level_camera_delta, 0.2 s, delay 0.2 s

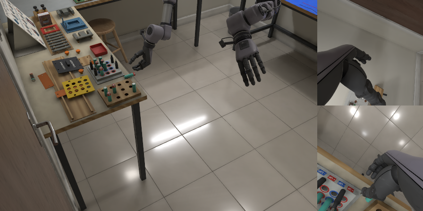R -164 946 1337, -80 41 -43, 35 91 21, 31, tips 15 24 125, 23 70 125, 5 70 125, -11 40 66, -27 38 59. L 318 652 827, 39 78 -49, 33 39 86, 96, tips 15 12 123, 26 -105 124, 5 -106 125, -16 -106 122, -40 -102 103. Base. Camera 1778, -1 69 73, 100 2 0

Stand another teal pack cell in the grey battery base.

R523516474483499528495t500504499i500498500m500497499r500500500l500500500 L500500500 B500500500
